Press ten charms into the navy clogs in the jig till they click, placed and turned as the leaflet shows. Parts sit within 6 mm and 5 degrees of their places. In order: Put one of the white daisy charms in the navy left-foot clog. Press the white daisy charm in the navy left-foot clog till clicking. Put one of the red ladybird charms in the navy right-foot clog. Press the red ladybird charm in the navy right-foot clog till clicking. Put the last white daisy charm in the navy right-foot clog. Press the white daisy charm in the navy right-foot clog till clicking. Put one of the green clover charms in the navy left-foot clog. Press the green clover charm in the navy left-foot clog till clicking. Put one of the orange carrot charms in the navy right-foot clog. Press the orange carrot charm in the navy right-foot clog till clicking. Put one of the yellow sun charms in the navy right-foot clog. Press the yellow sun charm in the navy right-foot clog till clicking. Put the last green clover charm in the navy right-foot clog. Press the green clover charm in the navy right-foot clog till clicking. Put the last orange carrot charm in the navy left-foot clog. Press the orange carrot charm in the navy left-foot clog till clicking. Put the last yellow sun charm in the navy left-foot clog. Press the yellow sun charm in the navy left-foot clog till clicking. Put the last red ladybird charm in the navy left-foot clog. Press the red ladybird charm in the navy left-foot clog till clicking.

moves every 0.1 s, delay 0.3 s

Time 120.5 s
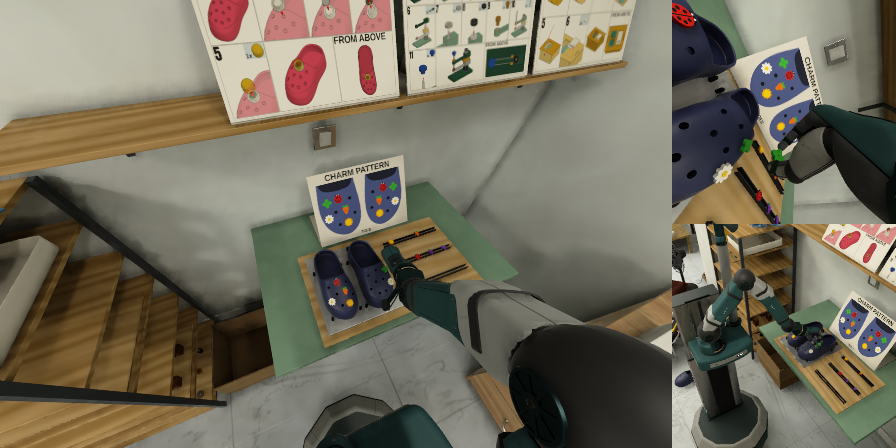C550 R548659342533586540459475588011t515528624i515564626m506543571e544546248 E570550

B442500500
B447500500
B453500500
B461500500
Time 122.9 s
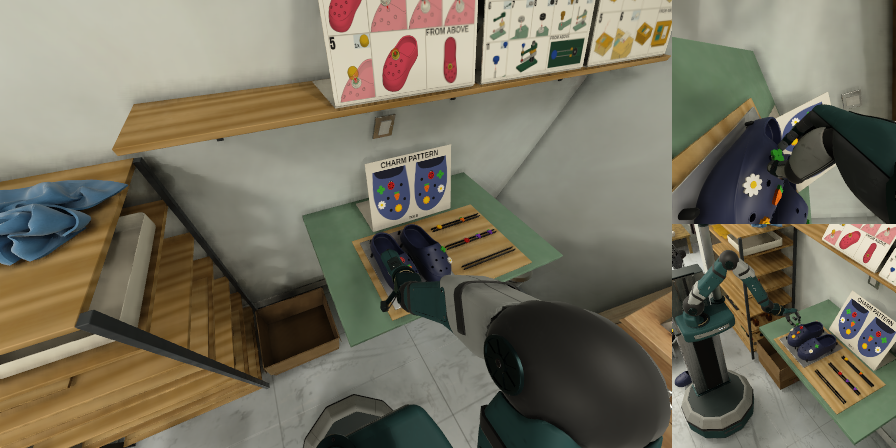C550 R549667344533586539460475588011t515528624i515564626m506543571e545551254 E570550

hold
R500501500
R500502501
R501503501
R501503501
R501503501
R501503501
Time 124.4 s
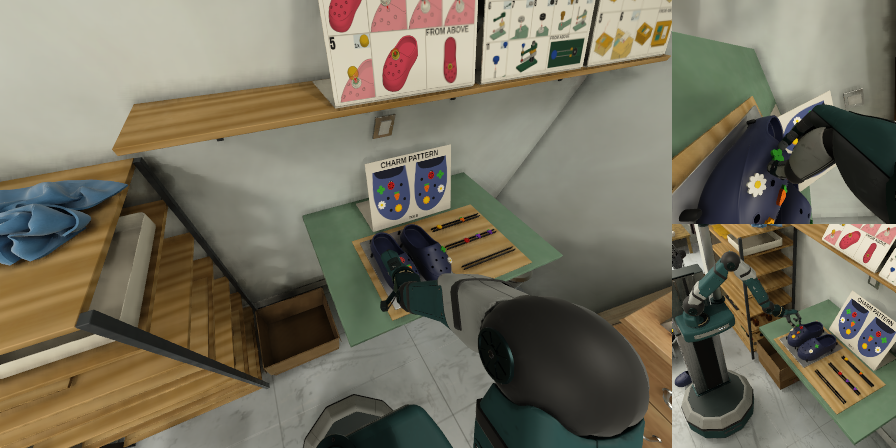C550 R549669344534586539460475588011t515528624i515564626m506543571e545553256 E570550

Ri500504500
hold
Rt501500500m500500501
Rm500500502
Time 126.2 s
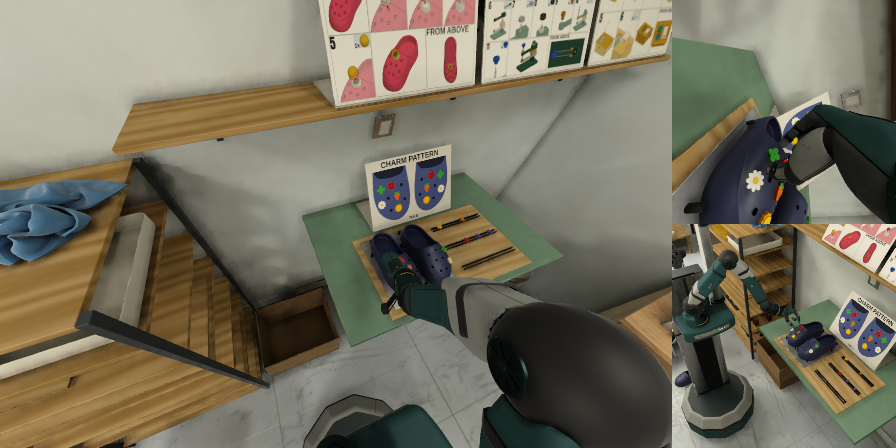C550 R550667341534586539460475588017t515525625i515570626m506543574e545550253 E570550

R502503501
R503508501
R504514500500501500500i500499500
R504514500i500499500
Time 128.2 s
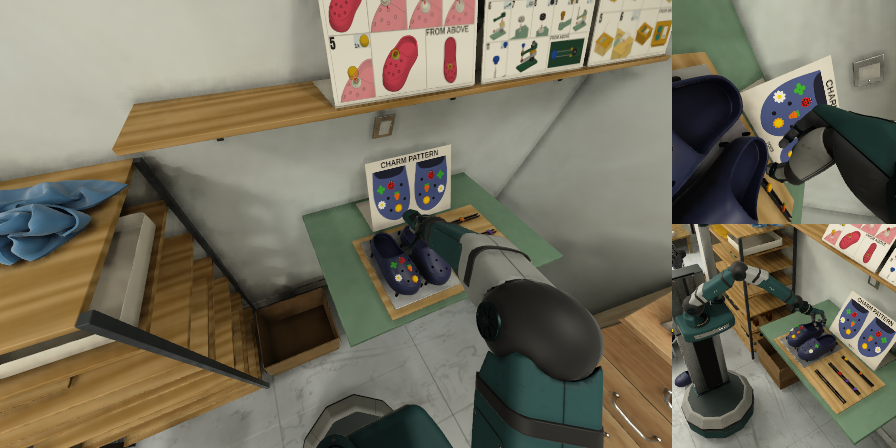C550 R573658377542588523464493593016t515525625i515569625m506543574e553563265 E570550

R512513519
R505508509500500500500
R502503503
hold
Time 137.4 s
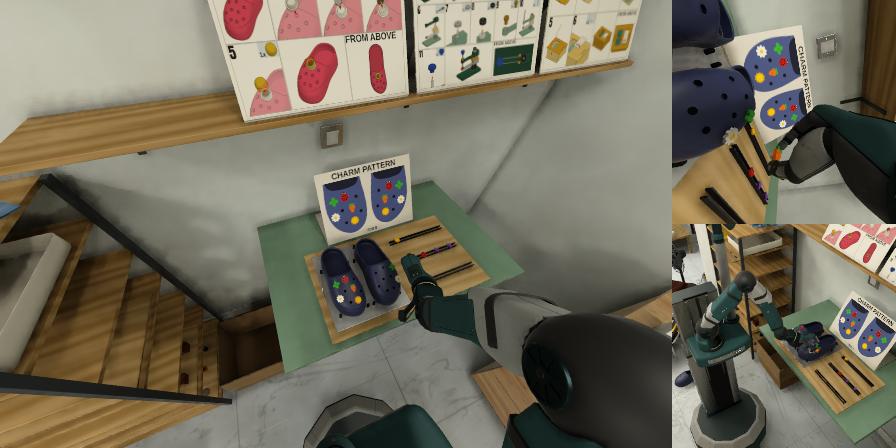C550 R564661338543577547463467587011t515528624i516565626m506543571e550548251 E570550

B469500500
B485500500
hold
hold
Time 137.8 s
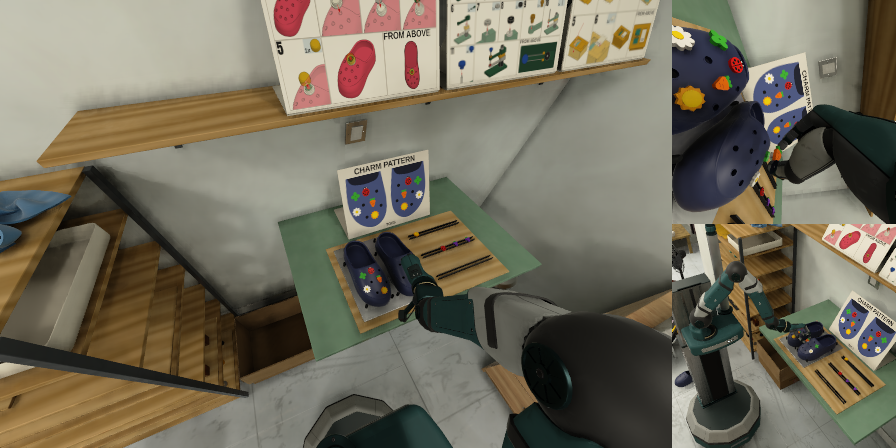C550 R564661338543577547463467587011t515528624i516565626m506543571e551548251 E570550

hold
hold
hold
hold
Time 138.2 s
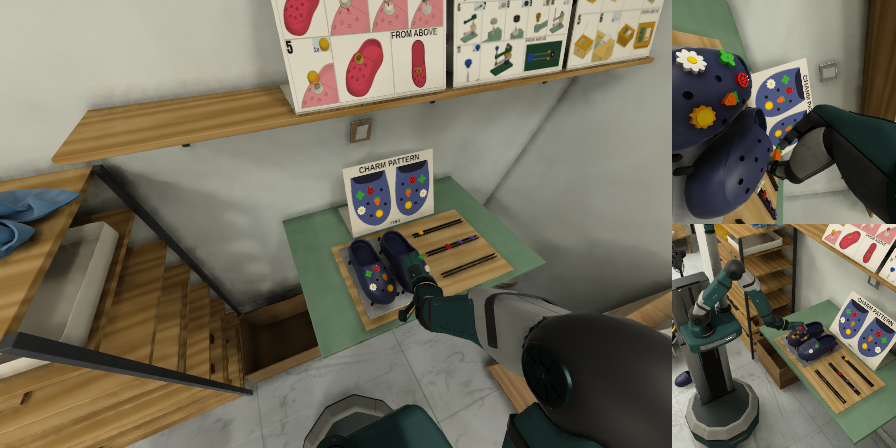C550 R564661338543577547463467587011t515528624i516565626m506543571e550548251 E570550

R505508503500501500500
R508516506500502501500
R507516507
R503511504
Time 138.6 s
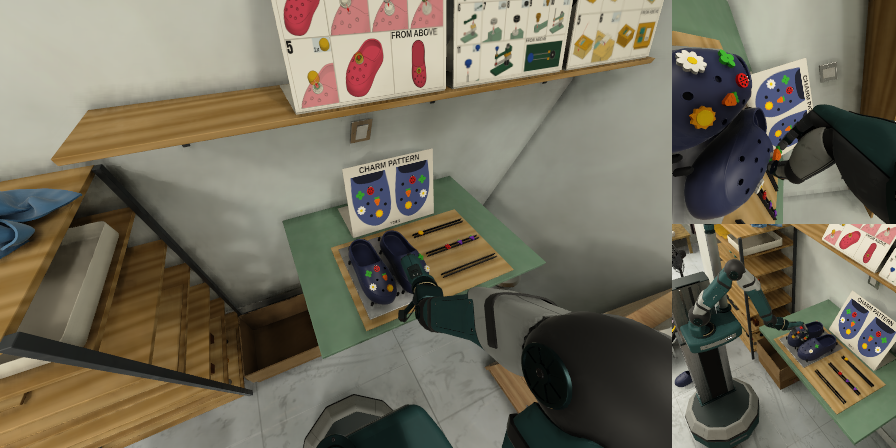C550 R564661338543577547463467587011t515528624i516565626m506543571e550548251 E570550

R500505501
R500503500
hold
hold
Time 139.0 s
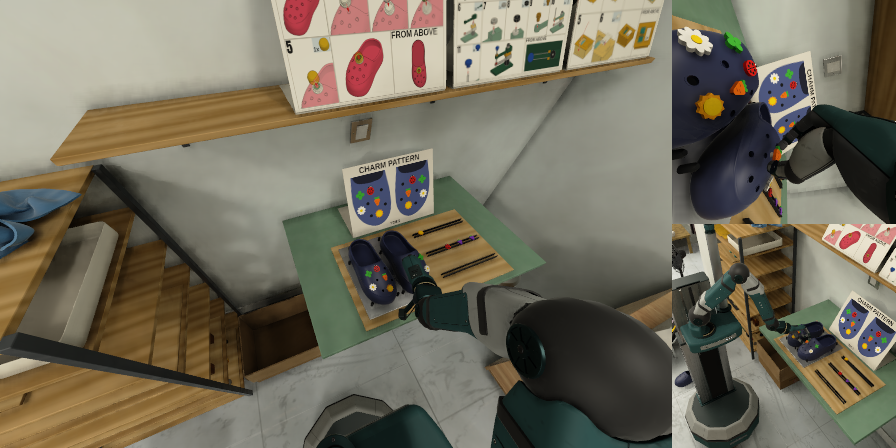C550 R566667340543578546465467588011t515528624i516565626m506543571e552553256 E570550

R500500500
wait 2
R501501501499501503500
R502502501498503505500
R501503502
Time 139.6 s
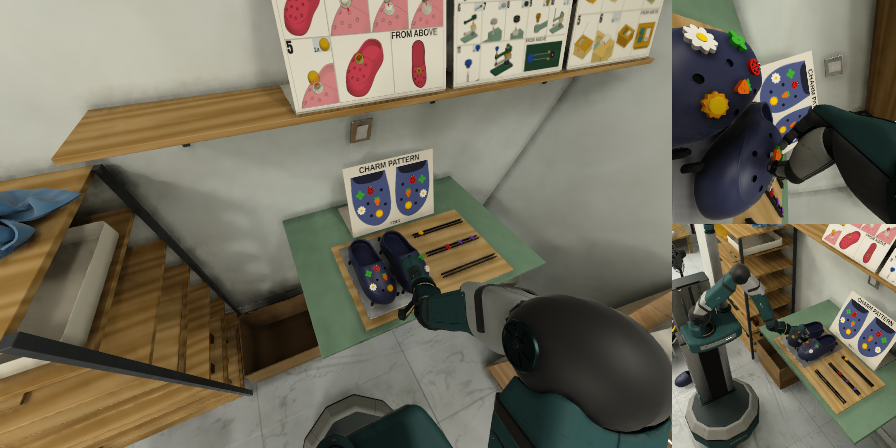C550 R567668341543578546465467588011t515528624i516565626m506543571e552554257 E570550

R500503502
R500504501500500501500
R500504501
hold
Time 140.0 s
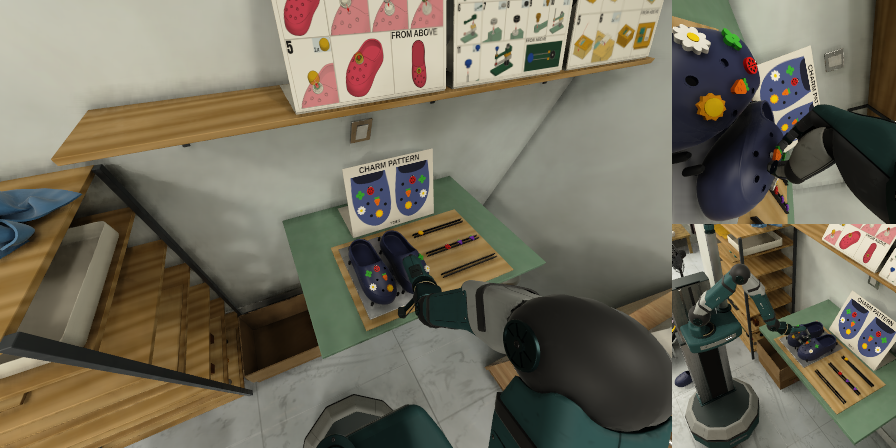C550 R567669341540580544469467589011t515528624i516565626m506543571e552554257 E570550

hold
hold
Rt501501500i500499500
Rt501500500i501500500
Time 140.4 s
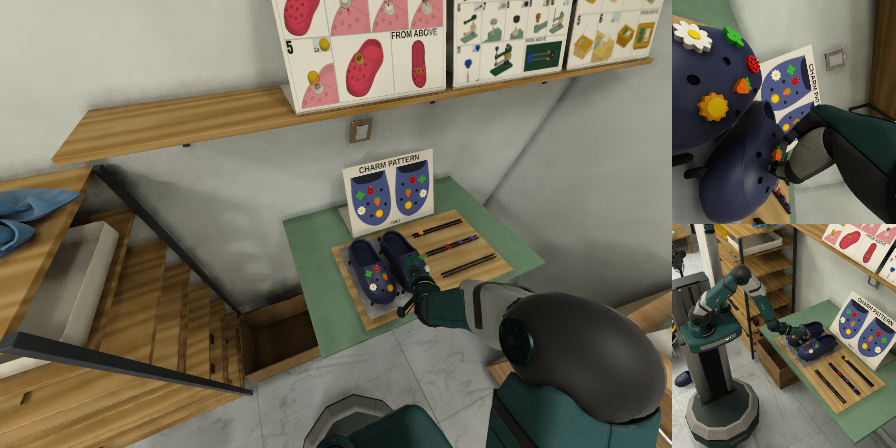C550 R567670342540580544470466589011t515528624i515565625m506543571e553555258 E570550

Rt500498500i500502500
Rt500497500i500504500
Ri500503500
R500501500t500498500
R500500500i500503500
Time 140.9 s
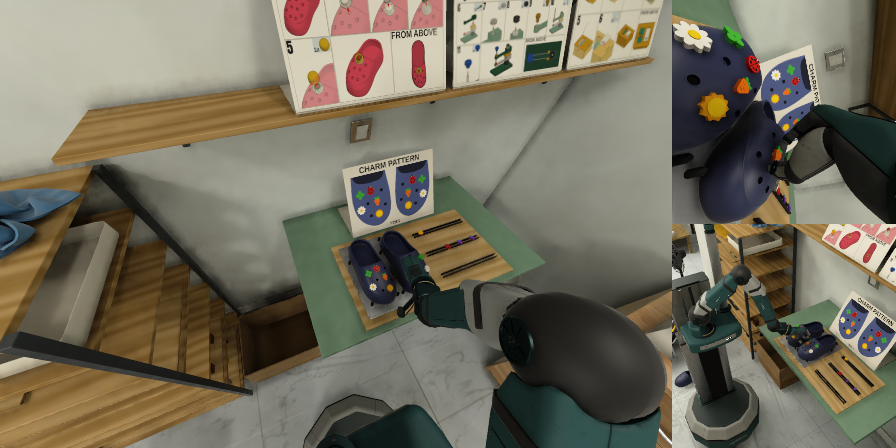C550 R567670342540580544470466589012t515527624i516565625m506543571e553555258 E570550

R500498499
R500495499i500503501
R500492497i500501500m500500501
R500493497m500500502
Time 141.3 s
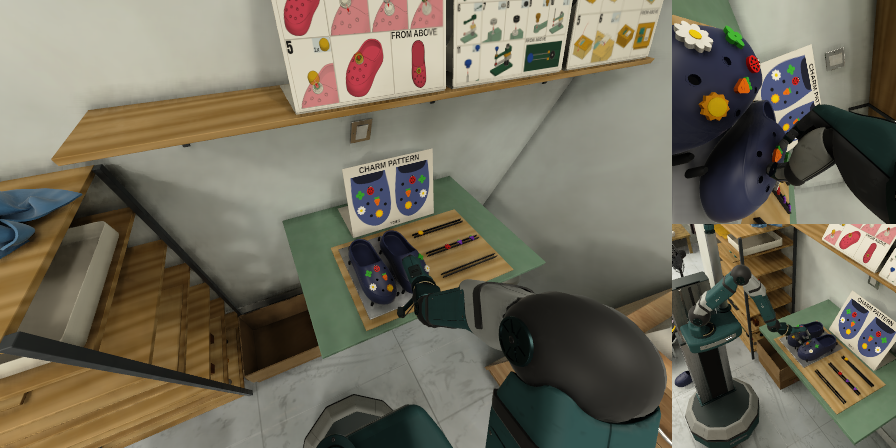C550 R567670342540580544470466589015t515525624i516567625m506543570e553555258 E570550

R500497499500500500500m500500502
R501499500i499499500m500500502
Rm500500502
hold
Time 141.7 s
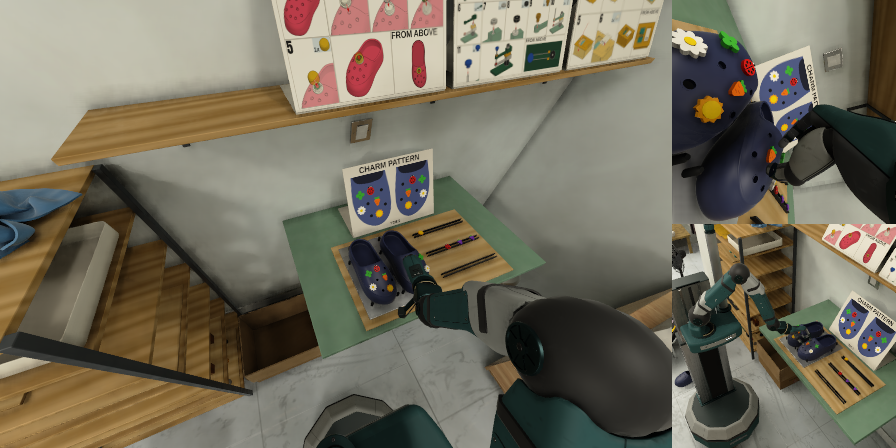C550 R567668341540580544470467589017t515525624i516569625m506543571e552553256 E570550

hold
hold
R500501501498502504500
R500502502497504508500
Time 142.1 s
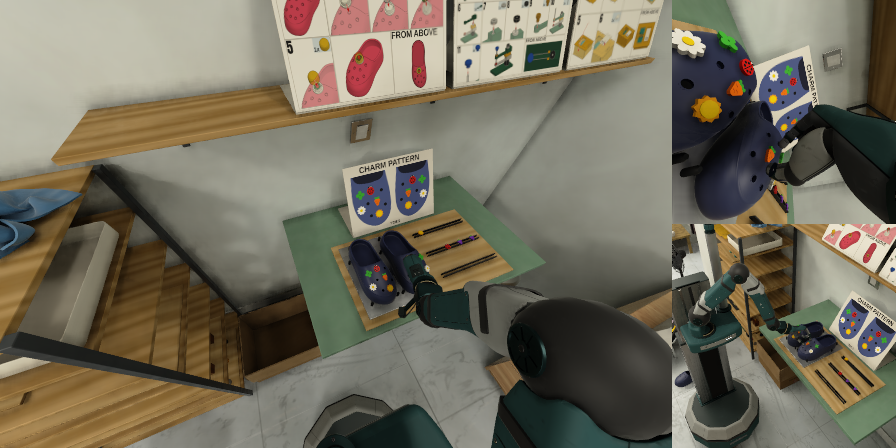C550 R567668341540580544470467589017t515525624i515569625m506543574e552553256 E570550

R500503503498504507500
R500505502
R500504501
R500502501
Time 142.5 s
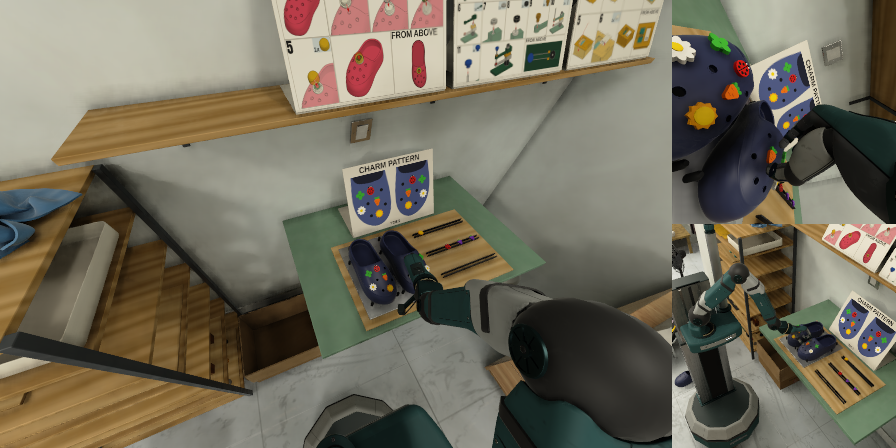C550 R567668341536584540475467591017t515525624i515569625m506543574e552553256 E570550

hold
hold
hold
Rt500505500i500495500
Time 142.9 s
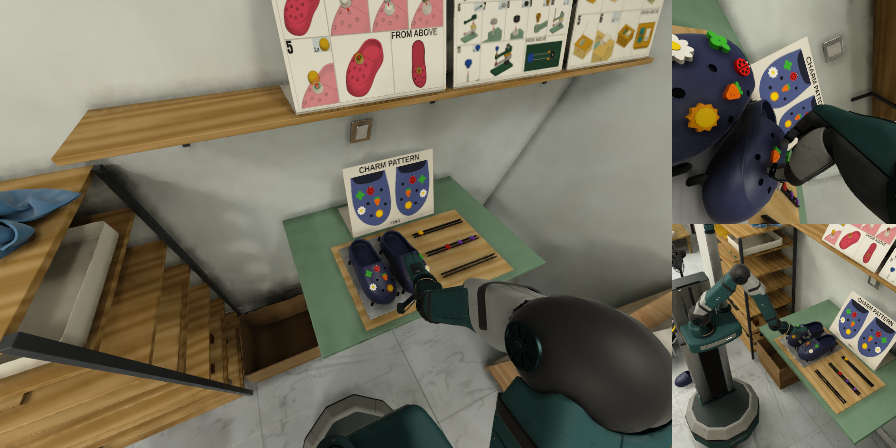C550 R567670342535585540476467591017t515525624i515569625m506543574e553554257 E570550

hold
Ri500495500
Rt500504500i500495500
Rt500501499i500498499
Rm500500499
Rm500500498
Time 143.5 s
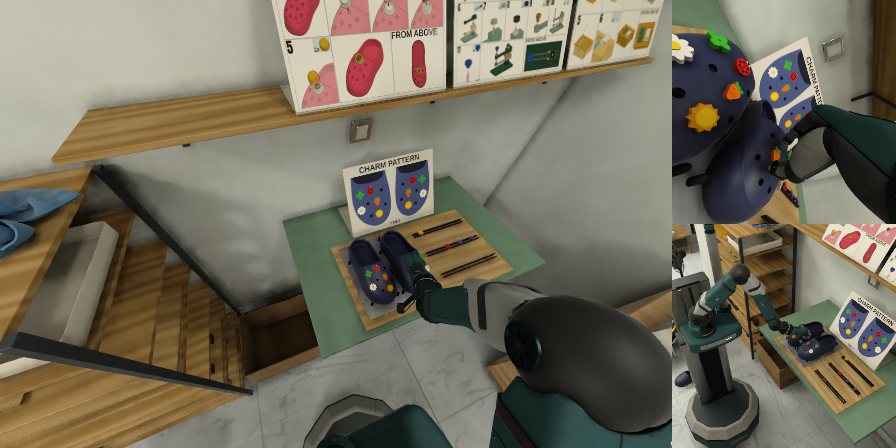C550 R567670342535585540476467591011t515528624i515565626m506543574e553554257 E570550

hold
Ri500499500
Rm500500499
hold
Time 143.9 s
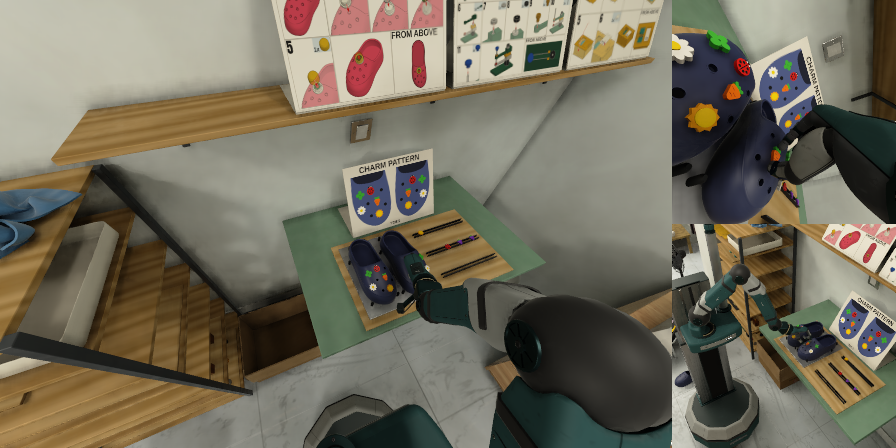C550 R567670342535585540476467591011t515528624i515564625m506543573e553554257 E570550

Rt500501500
Rt500499500i500500499m500500501
Rt500498500i500502500
Rt500498500
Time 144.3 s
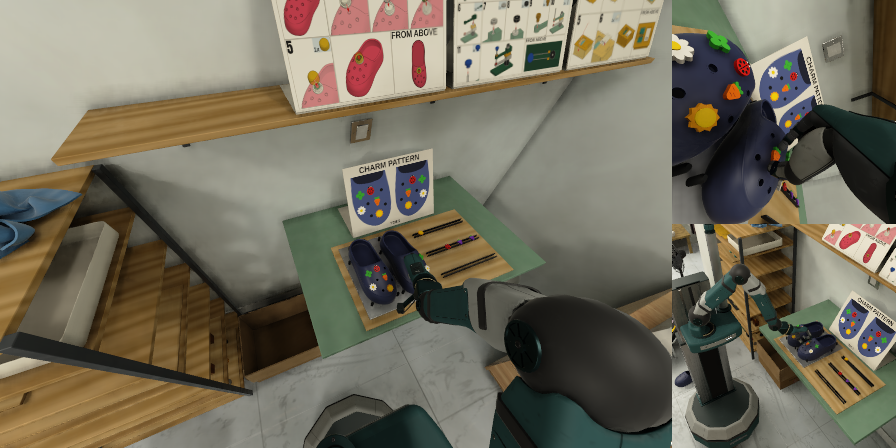C550 R567670342535585540476467591011t515528624i515564625m506543572e553554257 E570550

Rt500499500
Rt500499500i500502500
R500499499i500503500m500500501
R500497499
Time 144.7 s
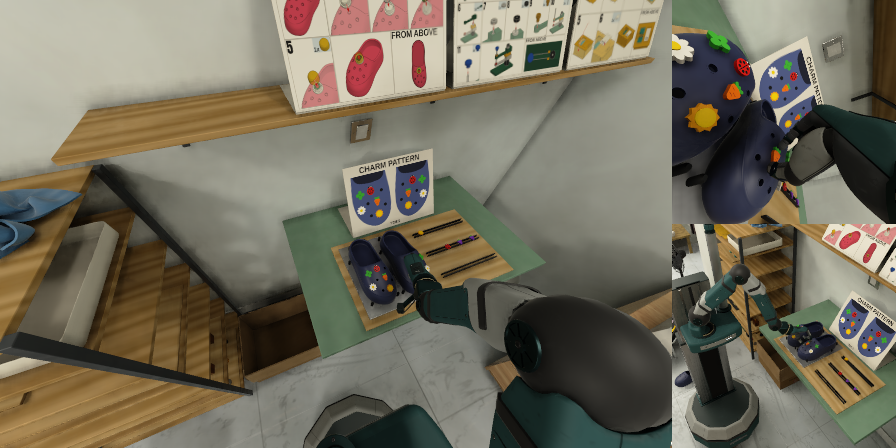C550 R567670342535585540476467591013t515526624i515566625m507543573e553554257 E570550

R500495498m500500501
R500494498t501499500
R501495498
hold
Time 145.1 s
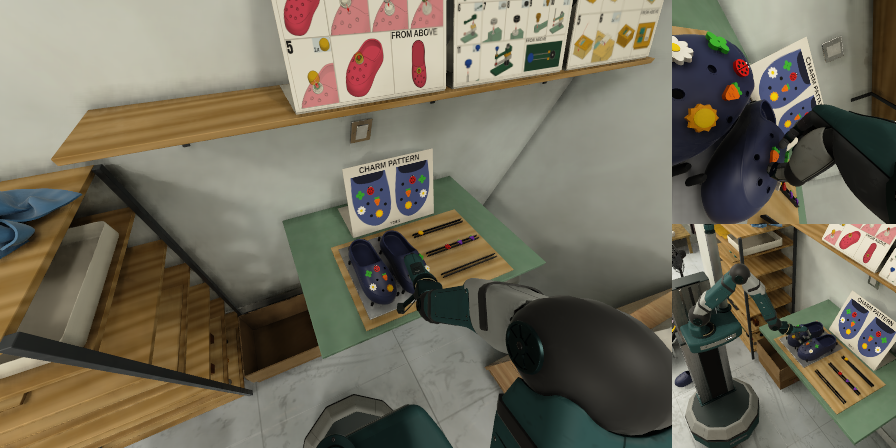C550 R567669342535585540476467591015t515526624i515568625m507543573e553553256 E570550

hold
hold
R502502490500500499500
R504505482
R503505487
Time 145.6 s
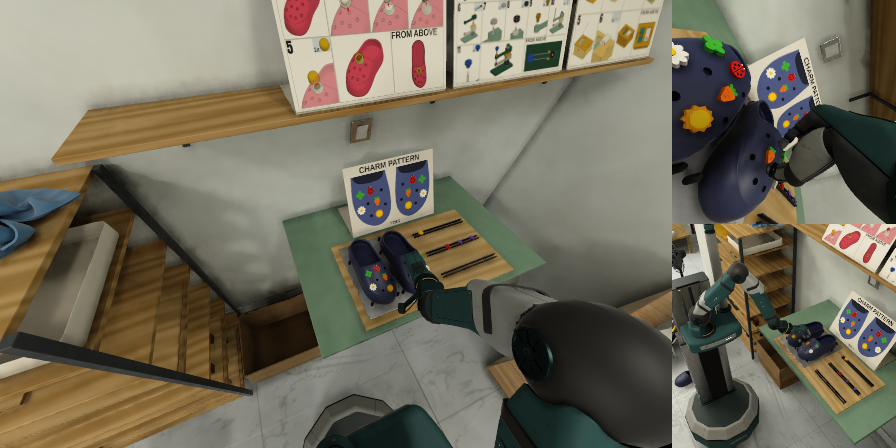C550 R567668341535585540477467591016t515525624i515569625m507543574e552552255 E570550

R502503496500500500500
R501503500
R500504501
R498509501
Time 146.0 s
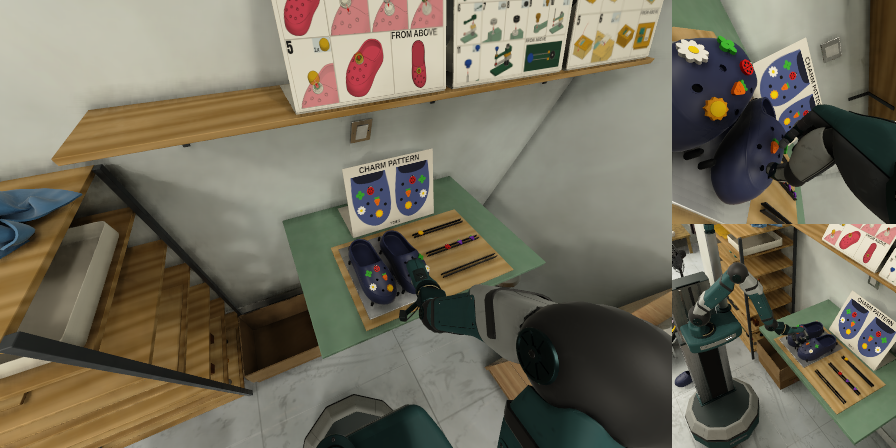C550 R568669336536584540477467591016t515525624i515569625m507543574e553552255 E570550

R497513501
R498513501t500500501
R499510501i501499501
R501500501
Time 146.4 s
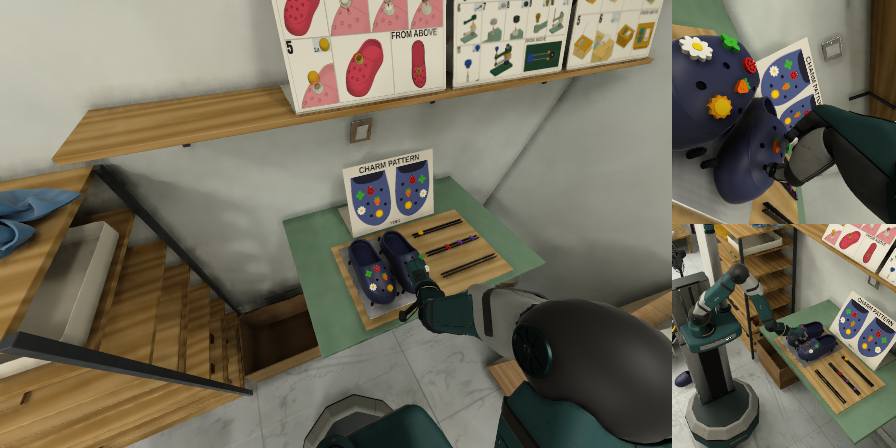C550 R568670337536584540477467591016t515525624i515569625m507543574e553553256 E570550

R503489501496500500500
R501479508496500500500i501498500
R496473516495499501500
R489476529493497501500
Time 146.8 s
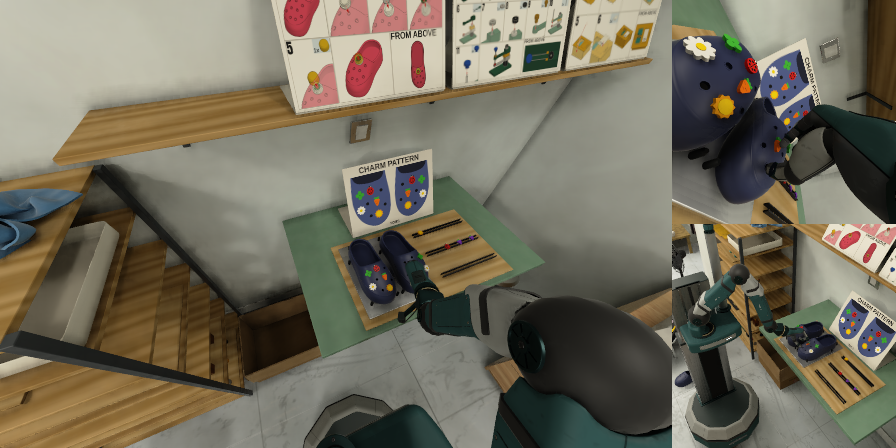C550 R568671337536584541477466591017t515525625i514570626m507543574e553553256 E570550

R483483540491496502500
R480489545490495502500
R479492546490495502500
R477496546490496502500
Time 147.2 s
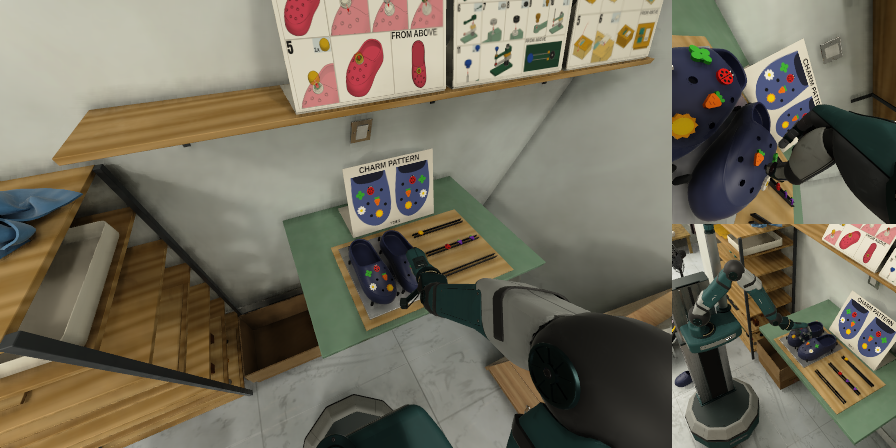C550 R566661343535587535475472593016t515525625i515568626m507543574e551548251 E570550

R477500545490496502500
R478504544491496501500
R480507540492497501500
R484511530494498501500
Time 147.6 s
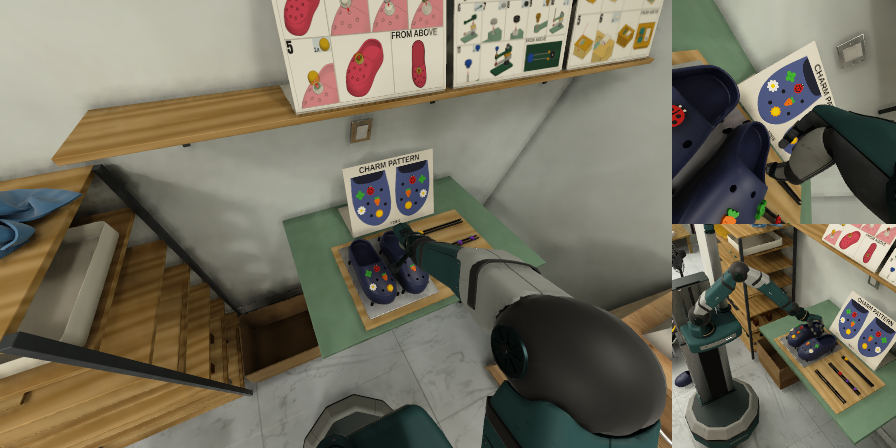C550 R557658362530592523470486594016t515525625i515568626m507543574e548554258 E570550

R489513519497498500500
R494508509
hold
hold
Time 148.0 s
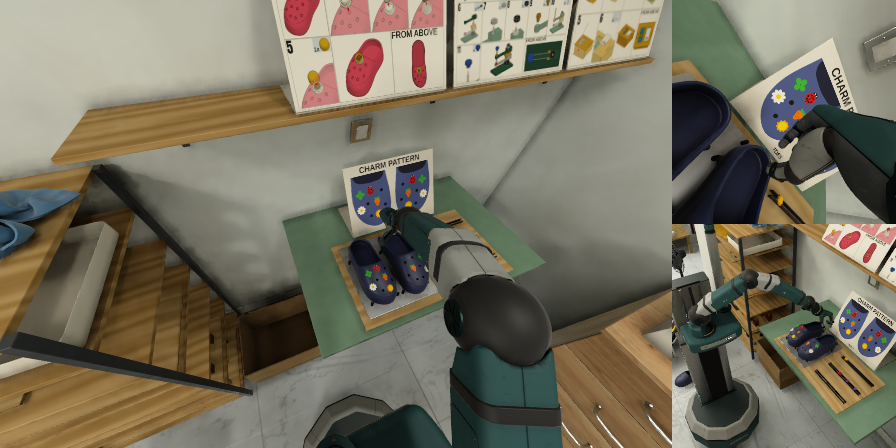C550 R550661378528595512466498594016t515525625i515568626m507543574e546568268 E570550

hold
hold
B508500500
B521500500
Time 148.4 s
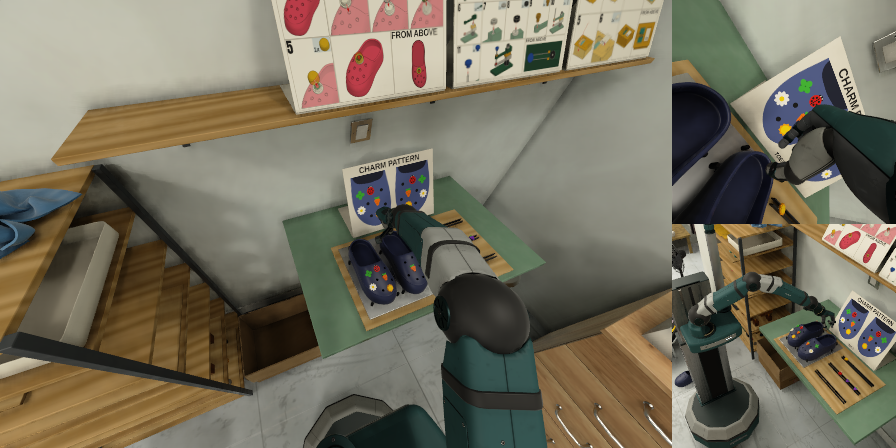C550 R548664381529595512465499594016t515525625i515568626m507543574e545571271 E570550

B536500500
B547500500
B556500500
B560500500
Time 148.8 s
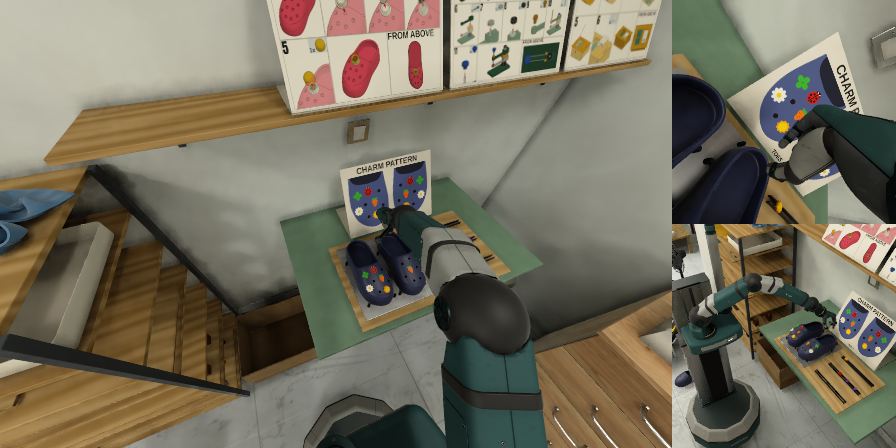C550 R548663381529595513465498594016t515525625i515568626m507543574e544571270 E570550

B559500500
B554500500
B545500500
B533500500
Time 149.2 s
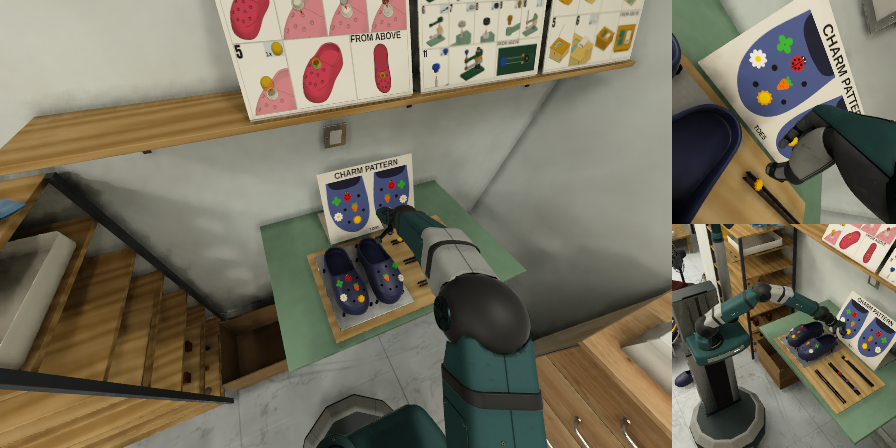C550 R548664381528595512465498594016t515525625i515568626m507543574e542571269 E570550

R499500499 B518500499
hold
hold
hold
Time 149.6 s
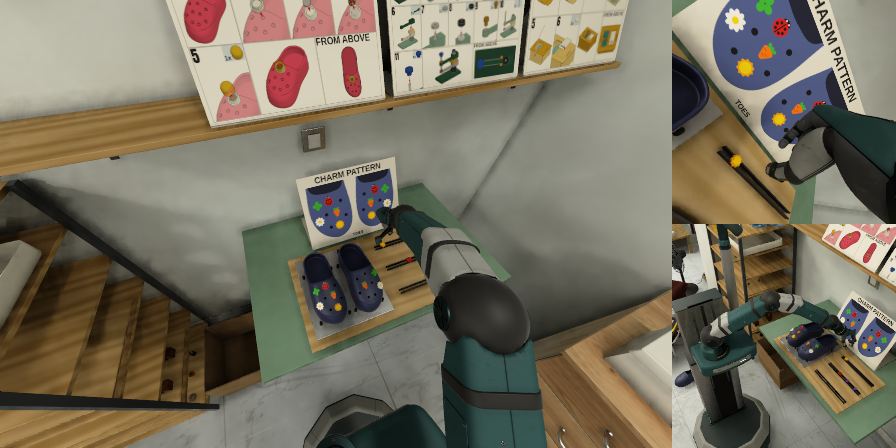C550 R548664380528595512465498594016t515525625i515568626m507543574e543571270 E570550

hold
hold
hold
R499511500t500497500i500503500
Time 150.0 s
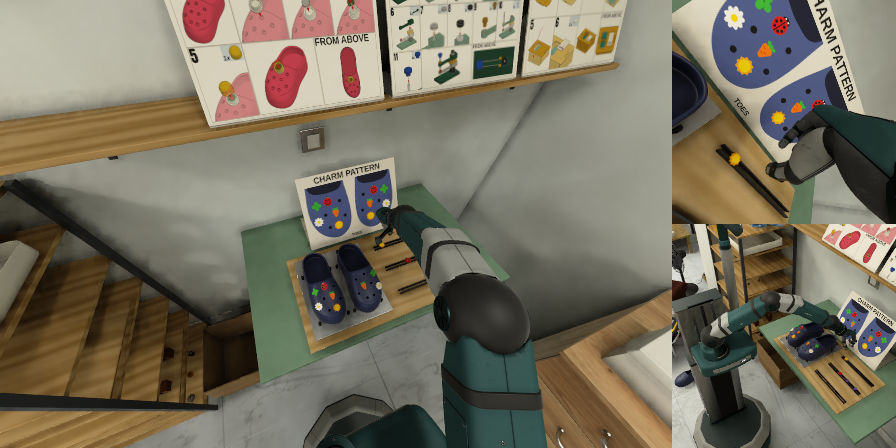C550 R548664380528595512465498594016t515525625i515568626m507543574e545571271 E570550

R499524500
R499536500
R499540500
R499539499
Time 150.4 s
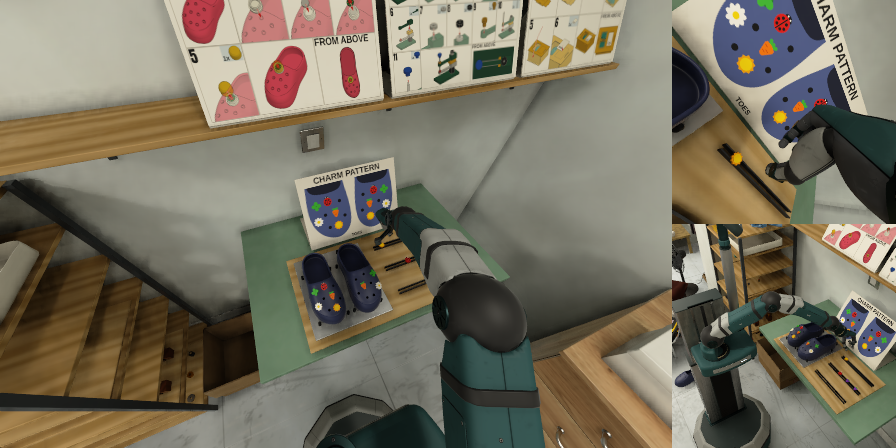C550 R548667381528595512465498594018t515524625i516570626m507543574e545572271 E570550

R498533500
R499523500
R500515499
R500508499
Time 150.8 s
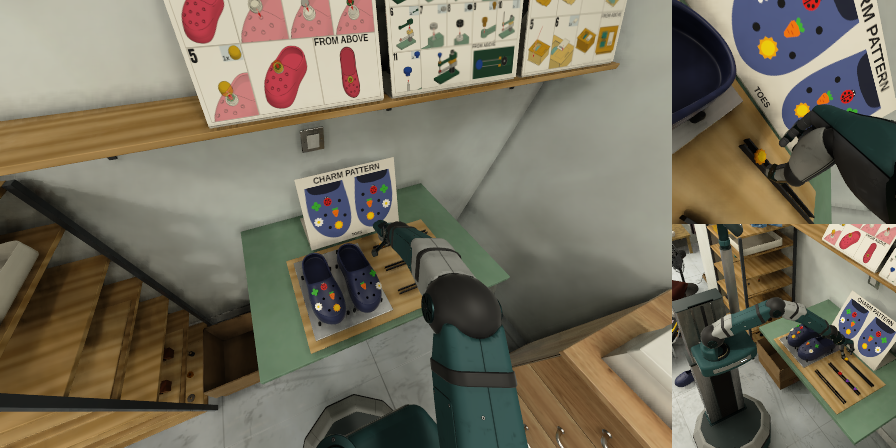C550 R547683380528595512465499594020t515522625i516571626m507543574e545580276 E570550

R500503500
R499501500
hold
R500500500
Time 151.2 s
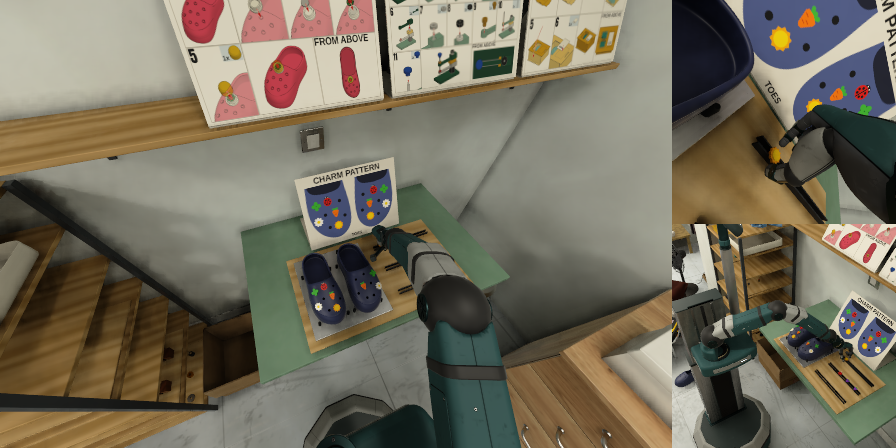C550 R547689380528595512465498593020t515522625i516571626m507543574e545585278 E570550

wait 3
Rt500507500i500494500
hold
Rt500506500i500494500
Rt500505500i500494500
Rt500500499i500494500
